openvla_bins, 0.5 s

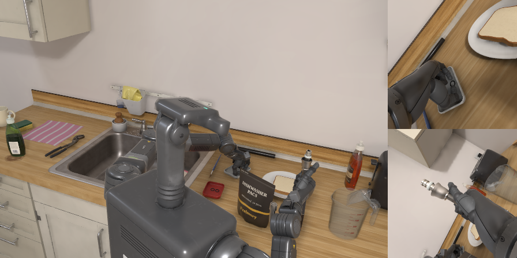R 335 132 1150, -18 -66 73, 98 -12 13, 0, tips 64 97 78, 23 43 57, 5 43 52, -12 41 46, -28 38 49. L 210 200 1551, -1 89 46, -71 31 -63, 8, tips 18 -31 106, 18 -64 108, 7 -44 74, -10 -40 66, -21 -39 59. Base. Camera 865, 2 -90 -45

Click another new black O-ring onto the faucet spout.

128 128 128 128 128 128 0 128 128 128 128 128 128 128 128 128 128 128 128 128 128 128 128 128 128 128 128 128 9 128 125 128 129 130 127 128 128 127 128 128 128 128 128 128 128 128 128
